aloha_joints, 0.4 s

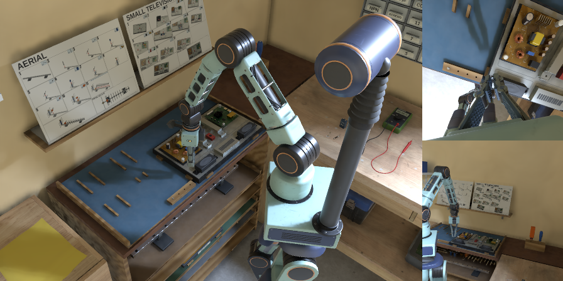R joints 32 38 -1 116 3 25 -37, 395 -233 95, 1 1 -100, 3 -100 -1, 7. Torso joints 440. Base. Camera 173 936 1299, 9 -73 -68, -99 -14 1
[0.565, 0.668, -0.013, 2.030, 0.048, 0.436, -0.649, 0.05, 0.440, 0.000, 0.000, 0.000]

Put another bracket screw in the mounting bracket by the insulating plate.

[0.688, 0.741, -0.132, 1.874, 0.190, 0.526, -0.576, 0.00, 0.441, 0.000, 0.000, 0.000]
